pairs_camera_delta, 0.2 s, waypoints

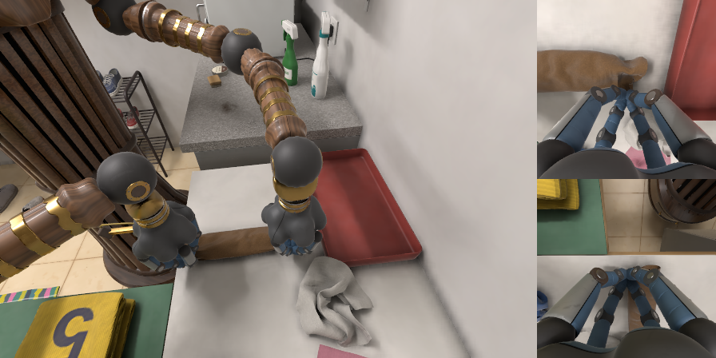R -203 189 595, 6 68 74, 64 -59 49, 4, tips 0 -11 179, 10 -1 180, -2 12 179, -11 2 180. L 57 163 603, 5 67 74, 64 -59 50, 0, tips 0 10 179, 13 1 178, 1 -8 181, -9 0 181. Base. Camera 1419, -5 -68 -74

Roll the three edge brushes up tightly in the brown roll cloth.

R: position x=-1 y=-2 z=-2 rotation rx=+0.0 ry=-0.1 rz=+0.1 grip=-4 thumb thumb_x=+0 thumb_y=+22 thumb_z=-14 index index_x=-32 index_y=+0 index_z=-23 middle middle_x=+2 middle_y=-30 middle_z=-21 ring ring_x=+32 ring_y=-2 ring_z=-22 | L: position x=+3 y=-3 z=-3 rotation rx=+0.0 ry=+0.1 rz=+0.0 thumb thumb_x=+0 thumb_y=-21 thumb_z=-14 index index_x=-28 index_y=-1 index_z=-20 middle middle_x=-1 middle_y=+34 middle_z=-24 ring ring_x=+33 ring_y=-1 ring_z=-24 | base forward=+0 left=+0 turn_left=+0.0
